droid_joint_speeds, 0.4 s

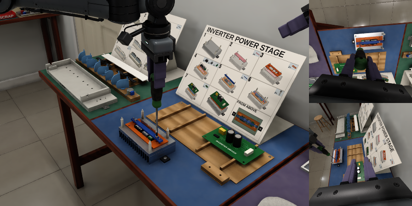R joints 60 59 -93 98 -29 19 -136, 462 -166 381, 12 76 -64, 99 -16 0, 22. L joints -12 18 -51 112 25 -92 4, 232 63 249, 1 1 -100, 41 91 2, 32. Torso joints 766. Base. Camera -281 -431 601, 62 60 -51, 70 -72 -1

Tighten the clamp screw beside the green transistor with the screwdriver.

[0.00, 0.00, 0.00, 0.00, 0.00, 0.00, 0.00, 0.77, -0.06, 0.04, 0.12, 0.05, -0.56, 0.07, -0.83, 0.76, 0.000, 0.000, 0.000, 0.000]
